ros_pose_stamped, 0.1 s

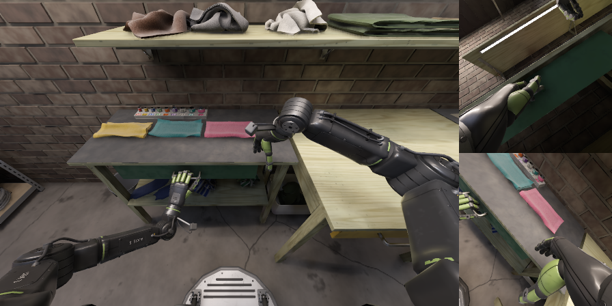R 480 -119 876, -17 -4 -98, 95 26 -18, 92, tips 15 -7 124, 21 100 125, 4 100 125, -12 101 121, -27 99 105. L 519 179 673, 88 -20 -43, -41 11 -90, 0, tips 65 -96 79, 23 -80 105, 5 -84 111, -13 -79 106, -32 -68 91. Base. Head 0 45. Camera 104 0 1279, 71 0 -71, 0 -100 0
right_pose: {position: {x: 0.4796, y: -0.1194, z: 0.8758}, orientation: {x: -0.605, y: -0.792, z: 0.068, w: 0.058}}
right_gripper: {position: 0.0920}
right_thumb: {thumb_x: 0.0151, thumb_y: -0.0069, thumb_z: 0.1242}
right_index: {index_x: 0.0213, index_y: 0.1001, index_z: 0.1251}
right_middle: {middle_x: 0.0039, middle_y: 0.1001, middle_z: 0.1251}
right_ring: {ring_x: -0.0121, ring_y: 0.1013, ring_z: 0.1212}
right_little: {little_x: -0.0273, little_y: 0.0987, little_z: 0.1053}
left_pose: {position: {x: 0.5187, y: 0.1790, z: 0.6726}, orientation: {x: -0.523, y: 0.663, z: -0.416, w: 0.338}}
left_gripper: {position: 0.0000}
left_thumb: {thumb_x: 0.0647, thumb_y: -0.0960, thumb_z: 0.0794}
left_index: {index_x: 0.0232, index_y: -0.0803, index_z: 0.1047}
left_middle: {middle_x: 0.0048, middle_y: -0.0843, middle_z: 0.1112}
left_ring: {ring_x: -0.0134, ring_y: -0.0788, ring_z: 0.1060}
left_little: {little_x: -0.0319, little_y: -0.0675, little_z: 0.0906}
base: {forward: 0.0000, left: 0.0000, turn_left: 0.000}
head: {pan: -0.001, tilt: 0.786}

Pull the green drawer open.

right_pose: {position: {x: 0.4793, y: -0.1193, z: 0.8759}, orientation: {x: -0.604, y: -0.792, z: 0.068, w: 0.058}}
right_gripper: {position: 0.0918}
right_thumb: {thumb_x: 0.0150, thumb_y: -0.0068, thumb_z: 0.1242}
right_index: {index_x: 0.0212, index_y: 0.1001, index_z: 0.1254}
right_middle: {middle_x: 0.0037, middle_y: 0.0998, middle_z: 0.1251}
right_ring: {ring_x: -0.0122, ring_y: 0.1010, ring_z: 0.1208}
right_little: {little_x: -0.0275, little_y: 0.1003, little_z: 0.1049}
left_pose: {position: {x: 0.5160, y: 0.1792, z: 0.6719}, orientation: {x: -0.524, y: 0.660, z: -0.417, w: 0.340}}
left_thumb: {thumb_x: 0.0648, thumb_y: -0.0960, thumb_z: 0.0795}
left_index: {index_x: 0.0227, index_y: -0.0693, index_z: 0.0977}
left_middle: {middle_x: 0.0048, middle_y: -0.0723, middle_z: 0.1032}
left_ring: {ring_x: -0.0129, ring_y: -0.0673, ring_z: 0.0980}
left_little: {little_x: -0.0309, little_y: -0.0645, little_z: 0.0887}
base: {forward: 0.0002, left: 0.0000, turn_left: 0.000}
head: {pan: -0.003, tilt: 0.785}
